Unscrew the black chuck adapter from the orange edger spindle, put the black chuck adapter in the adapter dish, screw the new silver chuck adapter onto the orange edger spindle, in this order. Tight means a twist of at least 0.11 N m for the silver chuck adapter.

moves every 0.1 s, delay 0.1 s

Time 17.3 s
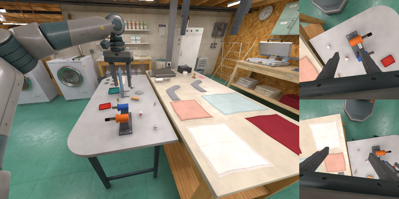C533 R542499337500600500401500511128e579462266 L465560377500600500401500511050e401510324

L554560505
L554561505
L556562504
L556563505
L556564505e548532521
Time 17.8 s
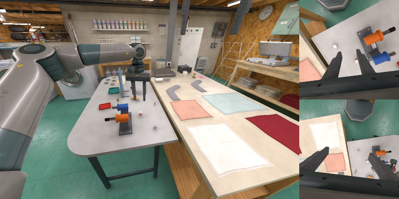C533 R542499337500600500401500511128e579462265 L487585379500600499401500511046e415520334

L553563506501501500500
L546562505
L537561503
L523559501
L512555501
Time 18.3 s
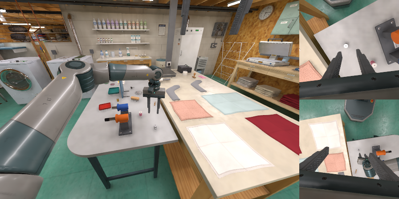C533 R542499337500600500401500511128e578461265 L507611382499600499401499511046e434534341

L503544500
L501532499
L500518499
hold
R500499498
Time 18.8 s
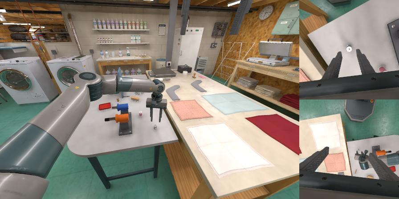C533 R542499337500600500401500511128e579461265 L511629382499600500401499511046e437544343

hold
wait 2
L499499499
L498499499
hold
hold
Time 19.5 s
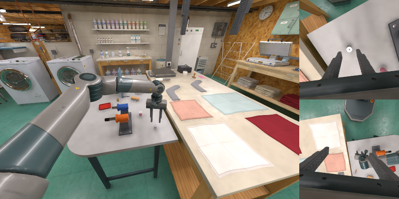C533 R542499337500600500401500511128e578461265 L510630382500600500401500511046e437544343

hold
hold
L500504499500500500494
L500511499
L500521499e505513502
L500526500e505516502
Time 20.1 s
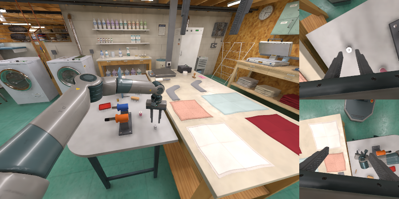C533 R542499337500600500401500511128e578461265 L510633382500600500401500511040e437546344

L500527500e506516502
L500524499e504514501
L500517499
L499511499
L499506499
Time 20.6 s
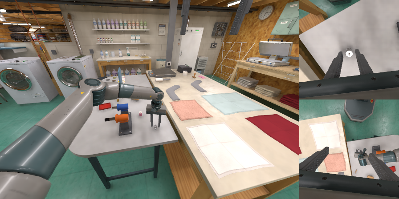C533 R542499337500600500401500511128e579461265 L510642382500600500401500512040e438551344

L499503499
hold
hold
L500499499500500500460
hold
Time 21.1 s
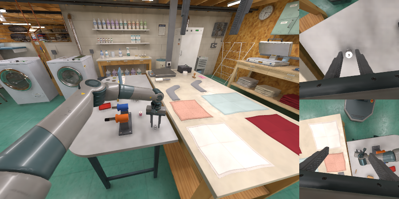C533 R542499337500600500401500511128e579461265 L510643382500600500401500512040e438551344

hold
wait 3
L500493499
L499485499
L498470499
L495457498
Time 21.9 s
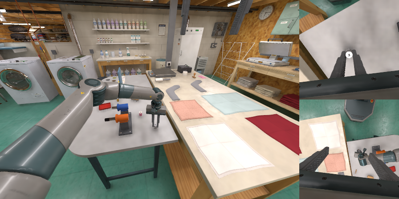C533 R542499337500600500401500511128e578461265 L510641382500600500401500512021e438551344

L489443496
L482436493
L473432492
L466432490e466462488
L457436489e459464485
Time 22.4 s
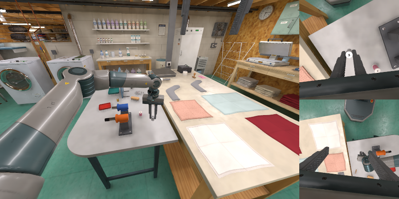C533 R542499337500600500401500511128e578461265 L504617381500600500401500511021e431538342

L450442486e453468482
L442449484e447474479
L437454483e443478476
L435456483e442482473
L434457482499500500500e443485471
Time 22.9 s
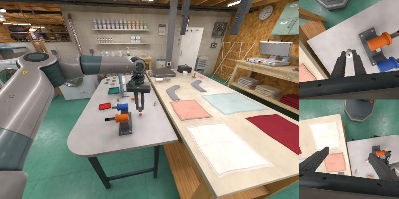C533 R542499337500600500401500511128e579462265 L482595375500600501401500512021e410525334

L434458482e446487469
L434458482
L434458482
L434457482
L436459482e458494466
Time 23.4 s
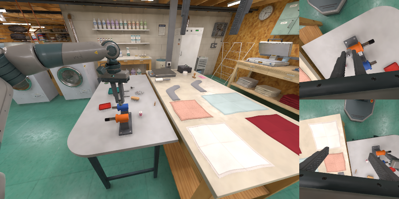C533 R542499337500600500401500511128e579462265 L455578368501600500401501512021e387519321

L440461483e463496468
L452469486e473496474
L466477490
L481487494
hold
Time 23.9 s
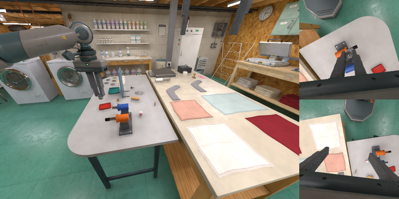C533 R542499337500600500401500511128e579462266 L435565363501600500401501512021e373517308

hold
hold
hold
hold
hold
L502498499
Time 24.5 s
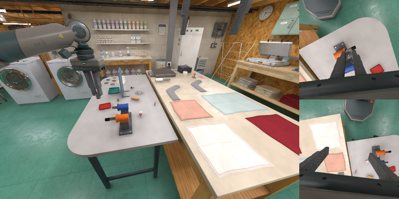C533 R542499337500600500401500511128e579462266 L433564363500600500401500512021e372517307

L503498498
hold
hold
hold
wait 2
B500503498
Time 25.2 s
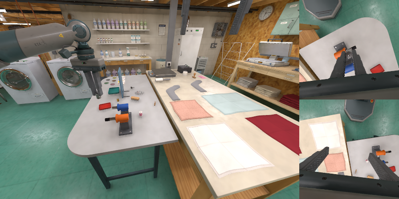C533 R542499337500600500401500511128e579462266 L433564362500600500401500512021e372517307

B499507497
L500499499 B498510495
B498513493
B498517491
B498520490
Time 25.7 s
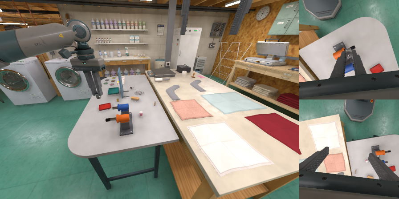C533 R542499337500600500401500511128e579462266 L433564362500600500401500512021e372517307

B497523488
B496527486
B496530484
B496533483
B496536482
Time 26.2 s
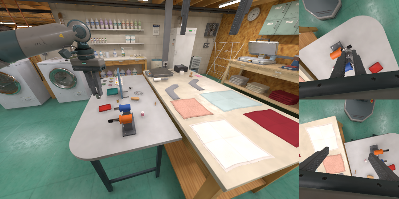C533 R542499337500600500401500511128e580462266 L433564362500600500401500512021e373517306

B495539480
B495542478
B494545476
B494548475
B494550474
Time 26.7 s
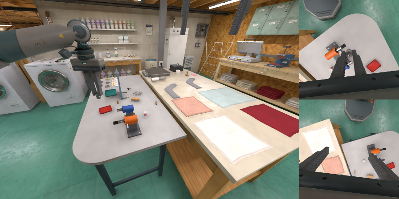C533 R542499337500600500401500511128e579462266 L433564362500600500401500512021e372517307

B494553473
B494555471
B493558470
B493560469
B493562468
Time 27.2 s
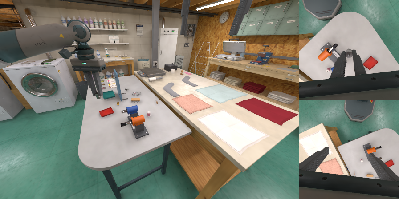C533 R542499337500600500401500511128e579462266 L433564362500600500401500512021e372517307

B493564467
B493566466
B493567465
B492568464
B492570463
